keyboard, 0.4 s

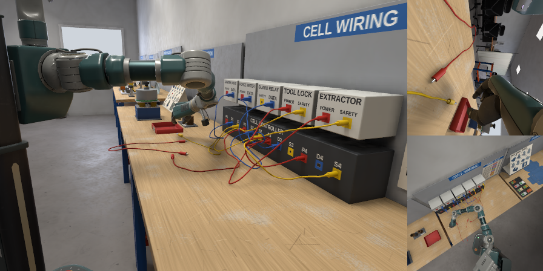R -109 261 1231, -15 61 77, -98 -1 -19, 12, tips 15 28 124, 15 66 126, 6 44 74, -10 40 66, -21 39 60. Base. Camera 339, 0 25 97, 100 -1 0

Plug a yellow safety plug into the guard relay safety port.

> d3 f8 w5 q1
